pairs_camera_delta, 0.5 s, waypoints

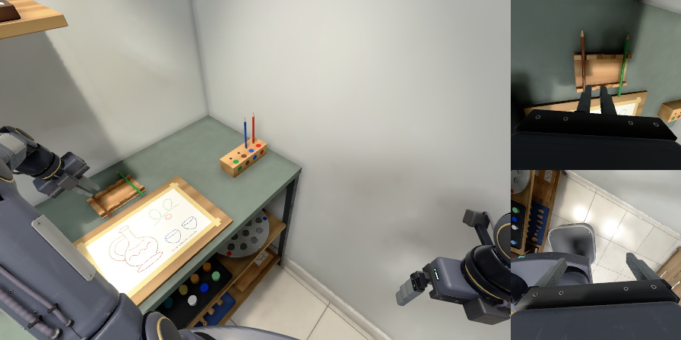R 320 236 417, 0 71 71, 98 14 -14, 110. L -480 58 701, 20 48 86, 65 -72 25, 15. Base. Camera 627, 0 -71 -71

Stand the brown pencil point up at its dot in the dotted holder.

R: position x=+0 y=+0 z=+0 rotation rx=+0.1 ry=+0.0 rz=+0.0 | L: position x=-30 y=+21 z=+7 rotation rx=-2.4 ry=+3.8 rz=-6.3 | base forward=+0 left=+0 turn_left=+0.0
